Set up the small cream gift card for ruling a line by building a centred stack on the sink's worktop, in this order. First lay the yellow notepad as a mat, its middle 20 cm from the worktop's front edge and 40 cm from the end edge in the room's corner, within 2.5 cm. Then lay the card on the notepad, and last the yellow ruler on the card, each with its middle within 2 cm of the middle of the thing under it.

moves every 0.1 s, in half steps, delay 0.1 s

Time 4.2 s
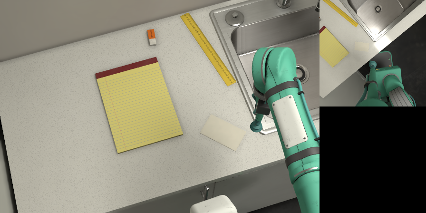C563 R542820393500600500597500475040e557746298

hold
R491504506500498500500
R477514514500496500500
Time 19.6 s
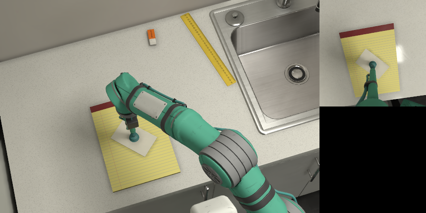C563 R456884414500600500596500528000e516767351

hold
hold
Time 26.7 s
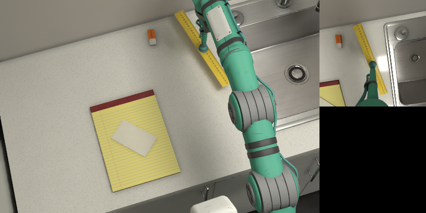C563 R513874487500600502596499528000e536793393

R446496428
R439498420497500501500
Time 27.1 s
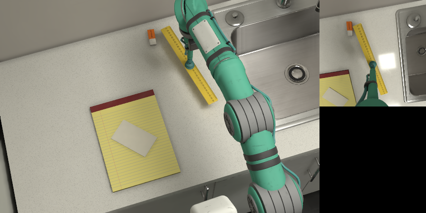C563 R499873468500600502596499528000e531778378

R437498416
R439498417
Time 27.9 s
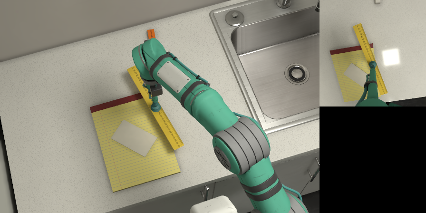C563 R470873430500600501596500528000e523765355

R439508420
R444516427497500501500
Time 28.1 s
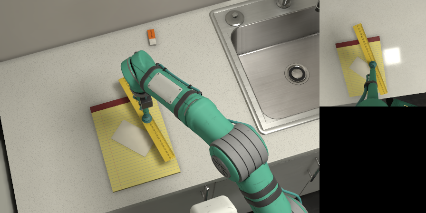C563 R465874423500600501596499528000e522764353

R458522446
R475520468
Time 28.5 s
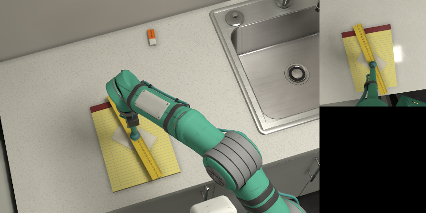C563 R457878413500600500596500527000e518764349

hold
R502508501
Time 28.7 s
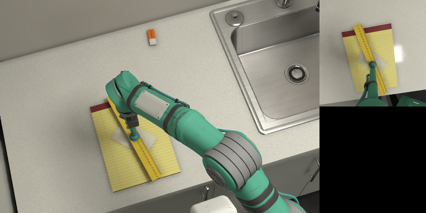C563 R457878413500600500596500527000e518765349

R502518501
R502522501
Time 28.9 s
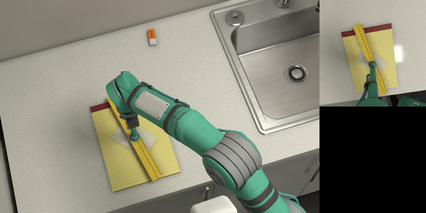C563 R457880413500600500596500528000e518765349

R501516503
R502510501
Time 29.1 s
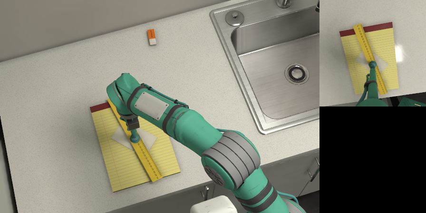C563 R457882413500600500596500528000e518766349

R502506501500500500530
hold
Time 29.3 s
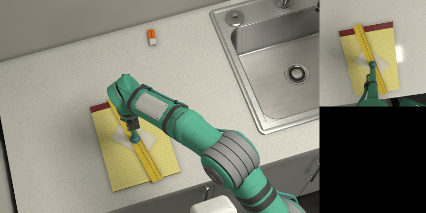C563 R457883413500600500596500528000e517766350

hold
hold
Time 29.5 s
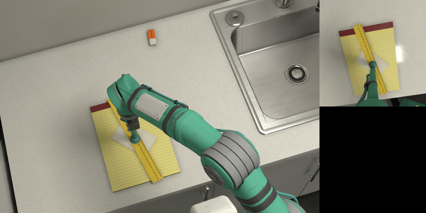C563 R457884413500600500596500528040e517766350

hold
R501498498
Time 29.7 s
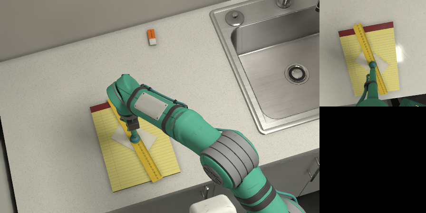C563 R457884413500600500596500528040e517766350

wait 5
R504498498
hold
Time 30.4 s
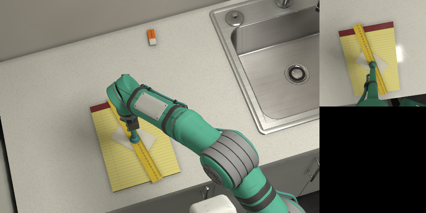C563 R457884413500600500596500528040e517766350

R502496497
hold
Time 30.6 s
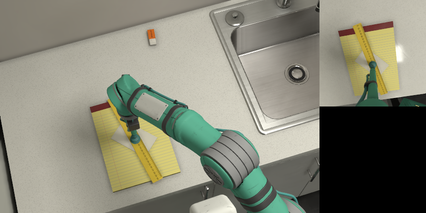C563 R457883412500600500596500528040e517766349

hold
R503482499
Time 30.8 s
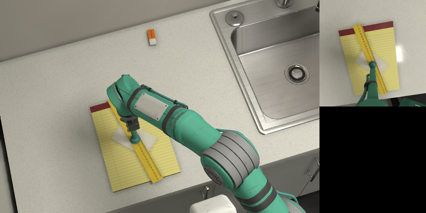C563 R457883412500600500596500528040e517766349

R504464498
R512442489
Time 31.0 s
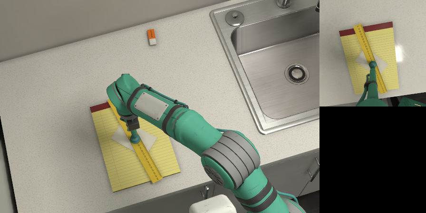C563 R457881412500600500596500528040e518765349

R521428478
R533424466
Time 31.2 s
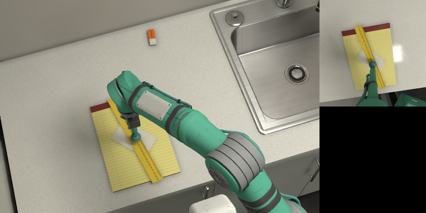C563 R458874411500600500596500527040e520763347

R545432455
R549440451
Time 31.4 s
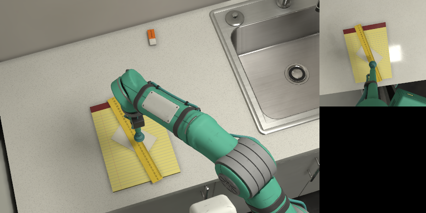C563 R462866407500600500596500528040e524759342

R549450451
R539464460
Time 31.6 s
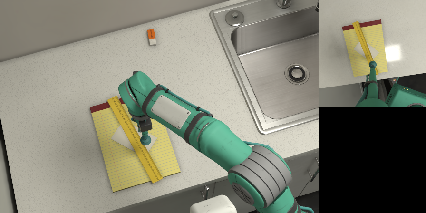C563 R469859400499600501596500528040e533753333

R528474475
R515486488
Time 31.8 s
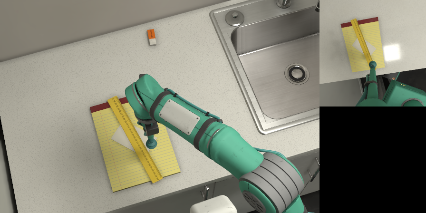C563 R472856397499600501596500528040e536752330

hold
hold
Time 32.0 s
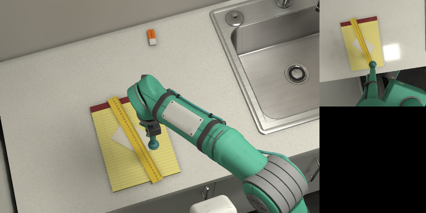C563 R473856396500600500596500528040e537751329

hold
hold
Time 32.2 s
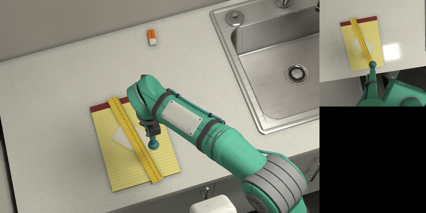C563 R472856396500600500596500528040e536751330

hold
hold
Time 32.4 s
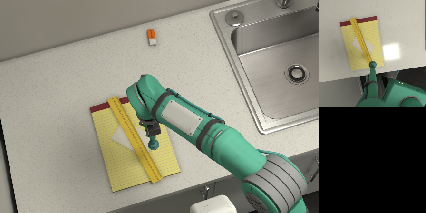C563 R472856396500600500596500528040e536751330

hold
hold
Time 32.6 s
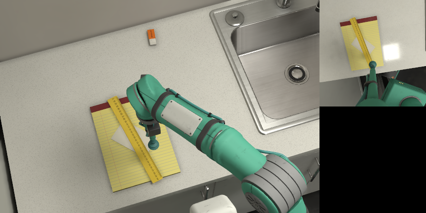C563 R472856396500600500596500528040e536751330

hold
hold
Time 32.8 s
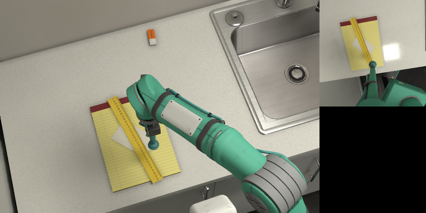C563 R472856396500600500596500528040e536751330

hold
hold
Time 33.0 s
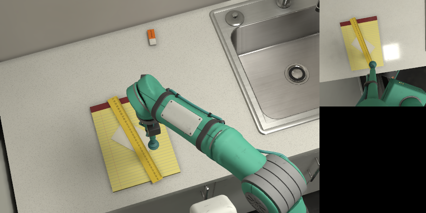C563 R472856396500600500596500528040e536751330

done
